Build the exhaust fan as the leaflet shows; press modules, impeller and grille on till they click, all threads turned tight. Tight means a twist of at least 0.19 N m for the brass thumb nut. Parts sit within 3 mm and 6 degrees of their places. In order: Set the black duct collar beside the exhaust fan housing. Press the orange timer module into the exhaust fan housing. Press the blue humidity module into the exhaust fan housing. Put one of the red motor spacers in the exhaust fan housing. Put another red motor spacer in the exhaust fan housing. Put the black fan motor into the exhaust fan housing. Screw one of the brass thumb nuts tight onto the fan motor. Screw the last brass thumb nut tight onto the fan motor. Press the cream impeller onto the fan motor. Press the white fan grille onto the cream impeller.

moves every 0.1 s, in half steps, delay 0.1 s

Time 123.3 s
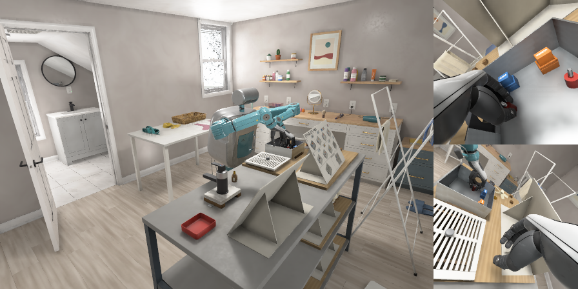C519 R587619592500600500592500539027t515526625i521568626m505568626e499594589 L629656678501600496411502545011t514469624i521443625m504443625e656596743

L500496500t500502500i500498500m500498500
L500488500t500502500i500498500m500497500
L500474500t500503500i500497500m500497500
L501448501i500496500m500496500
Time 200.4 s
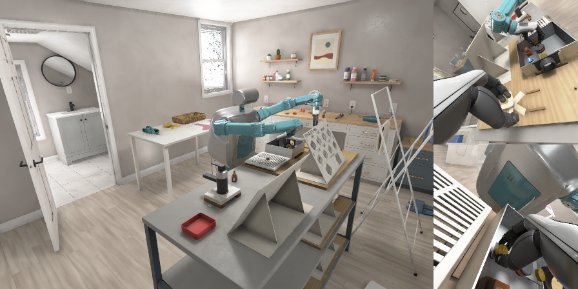C519 R609651655500600499445500584017t513529624i522561626m504561625e559603617 L686619705500600500528500596035t515478624i521429625m504428625e650591778

R501500499501570499500t506531487i498477490m500491496
R501500499501570499500e450490448
R501500499500566500500
R499500499500552500500
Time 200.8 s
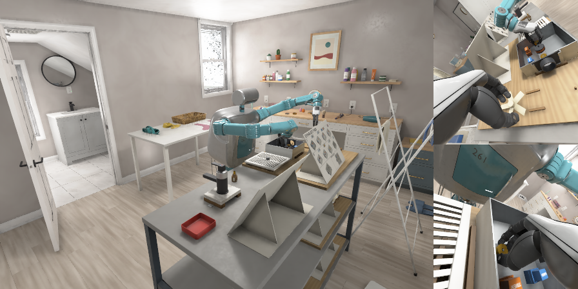C519 R609651655500600499492501600015t513530624i525560626m503561625e549601606 L686619705500600500528500596035t515478624i521429625m504428625e650591778

R500500500501534499500
R500498500501518499500
Rt506529488m501489495
hold
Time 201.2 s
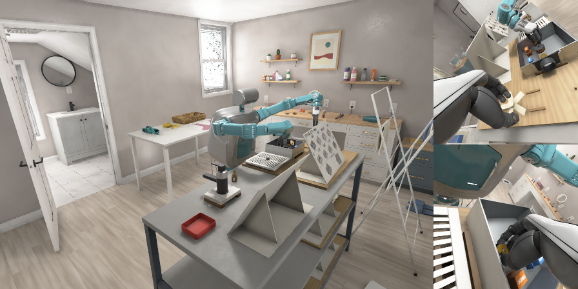C519 R609651655500600500508500600014t513531624i525559626m503561625e545600603 L686619705500600500528500596035t515478624i521429625m504428625e650591778

hold
hold
hold
R501498501t507529488i495478490
hold
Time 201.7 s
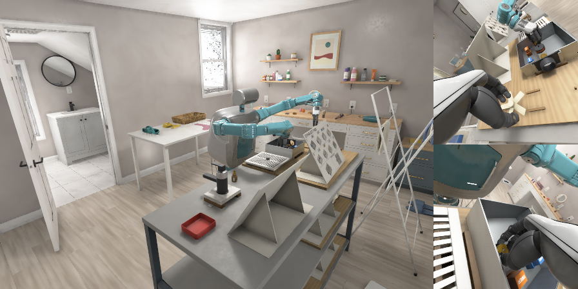C519 R609651655500600500508500600014t514531624i523560626m503561625e545600603 L686619705500600500528500596035t515478624i521429625m504428625e650591778

hold
Ri502477491m502491496
Rt499529488i504477491
hold
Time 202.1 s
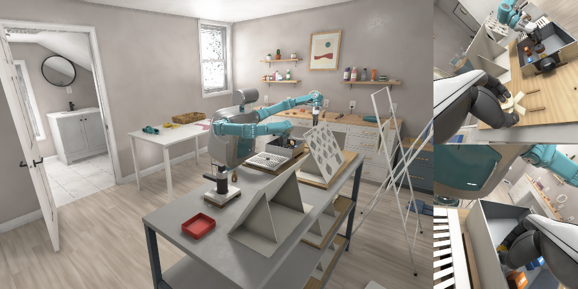C519 R609651655500600500508500600014t521531624i517561626m503560624e545600603 L686619705500600500528500596035t515478624i521429625m504428625e650591778

Rt498518494i502486495m501495498
R503496497t499503499i495498499m500499499
Rt500499500i494502500m499500500
Rt500498500i497502500m499501500
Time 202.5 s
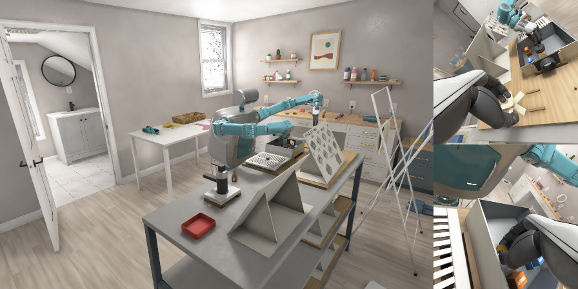C519 R609651655500600500508500600017t521530624i518563626m503562625e545600603 L686619705500600500528500596035t515478624i521429625m504428625e650591778

R503496497500496500500t500498500i499502500m500501500
R501498499500482500500t500498499i499502499m500502499
R501500499500464500500t498493500i499506499m501507500e529502522
R500500500499442501500t496495500i501506498m501507500
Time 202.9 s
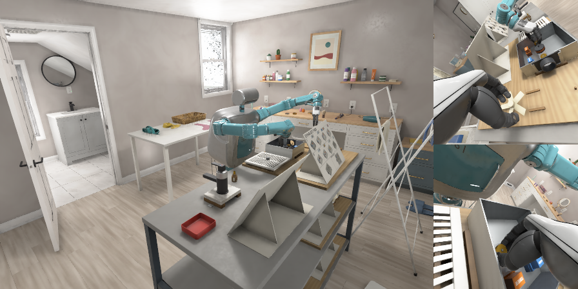C519 R609650655500600501495500600023t521527624i516567626m503564624e548601606 L686619705500600500528500596035t515478624i521429625m504428625e650591778

R500500500499428501500t495496501i504505499
R499500501500422500500i503501500
R500500500500420500500t498500500i503499500e554502565
R500500500497420500500i502499501
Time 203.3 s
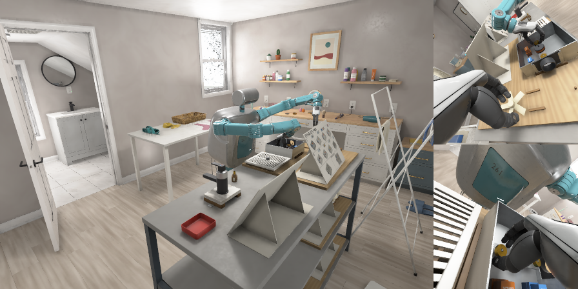C519 R609650655500600501444499583032t516523625i519571625m504570625e559603617 L686619705500600500528500596035t515478624i521429625m504428625e650591778

R500500500497420500500t499501500
R499500501499422501500
R500500500499430501500i500499500e525486553
R500500500499448499500
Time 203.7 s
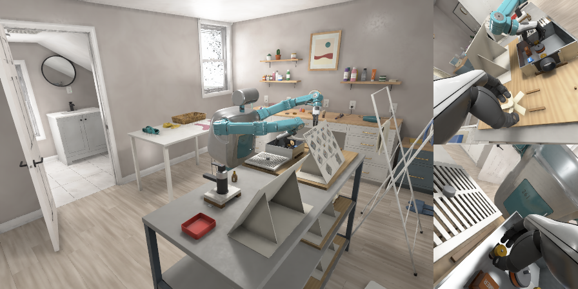C519 R609650655500600501409500541031t515524624i521570626m504570625e567602629 L686619705500600500528500596035t515478624i521429625m504428625e650591778

R500500500499468499500e509482522
hold
R500500500499496501500
hold
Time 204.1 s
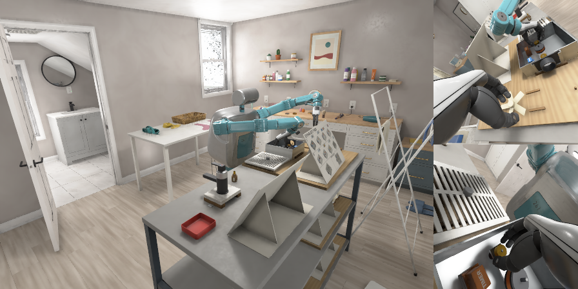C519 R609650655500600500404500527031t515524624i521570626m504570625e568599632 L686619705500600500528500596035t515478624i521429625m504428625e650591778

R500500500500500500500
Rt500502500i500498500m500499501
R501502499t500505500i500494500m500496501
R501504499t500505500m500495500
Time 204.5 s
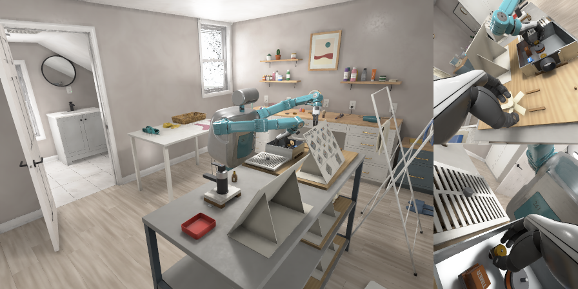C519 R609650655500600500404500527028t515526624i521568626m504569626e568600632 L686619705500600500528500596035t515478624i521429625m504428625e650591778

Rt500505500i500494500m500494500
Rt500505500i500494500m500494500
Rt500499500i500499500m500495500
Rt500503499i500496499m500498499
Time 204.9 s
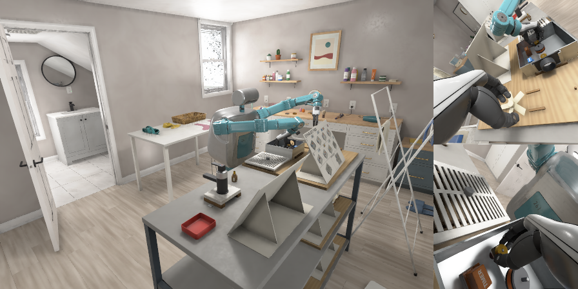C519 R609651655500600500404500527020t515528625i521563626m504563626e568600632 L686619705500600500528500596035t515478624i521429625m504428625e650591778

Rt501515495i500489496m501496497
Rt502524491i499484494m501493496
R500500500500510500500t502523492
R500500500500522500500
R500500503500542500500i499485495e488496475
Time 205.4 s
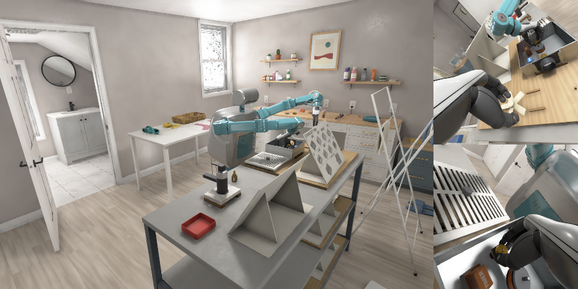C519 R609651655500600500406500534017t515531624i521562625m504563625e568600631 L686619705500600500528500596035t515478624i521429625m504428625e650591778

R501500504500560500500t503524491i499483494m500491497
R504500504500570500500t504527489i499482493m500490496e474514451
R504500504501572499500t505530488i499480492m500489496
R506500503501570499500t506529488
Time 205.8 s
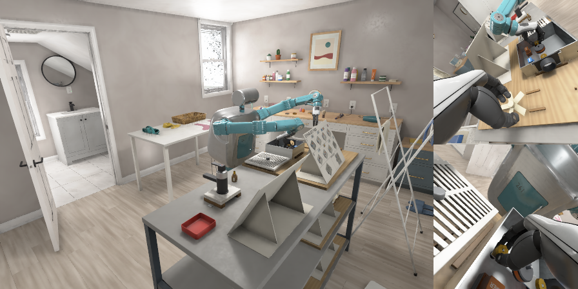C519 R609651655500600499431500573015t513531624i522561625m504562625e562602621 L686619705500600500528500596035t515478624i521429625m504428625e650591778

R507498505501568499500
R507498505501554499500t508528489
R507498505501538499500e476494473
R508498503501522499500t509528489e488492487
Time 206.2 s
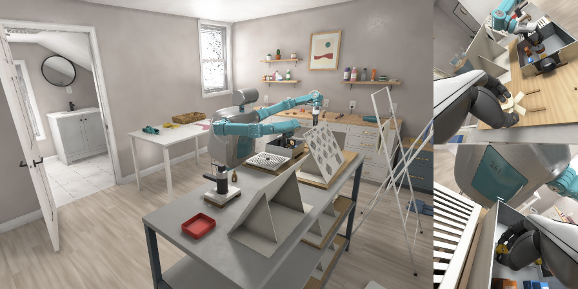C519 R609651655499600500464500593014t512532624i525561625m504562625e556602613 L685619705500600500528500596035t515478624i521429625m504428625e650591778

hold
Rt510528488i495480491
hold
hold
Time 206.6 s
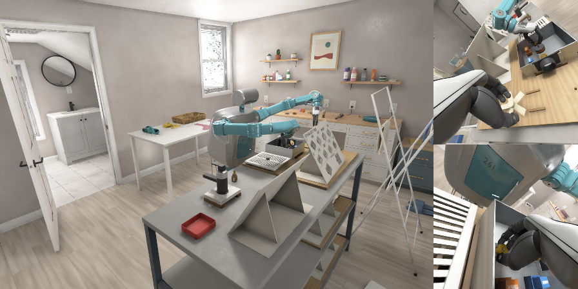C519 R609651655499600500467500594015t513532624i523562625m503562625e555601612 L685619705500600500528500596035t515478624i521429625m504428625e650591778

R508500503500516497500
R508500503500532497500
R510498502500538497500t510529488m501491496
R510498502500534497500
